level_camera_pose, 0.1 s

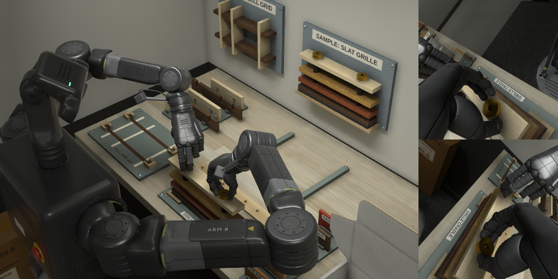R -21 1041 1143, 1 100 -1, -68 1 73, 21, tips 13 29 124, 24 65 125, 6 66 125, -10 41 58, -22 41 53. L -127 1041 1278, 0 100 0, -24 0 97, 36, tips 15 -21 124, 24 -72 126, 6 -72 125, -10 -40 66, -21 -38 59. Base. Camera 2040, -3 61 80, 100 6 0
R495760536501600499432501573021t500500500i500500500m500500500r500500500l500500500 L468760569500600500476500597036t500500500i500500500m500500500r500500500l500500500 B500500500

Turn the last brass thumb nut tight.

R495760536500600500464500593006t504517495i498492498m500491497r500500499l500500499 Ll500499501
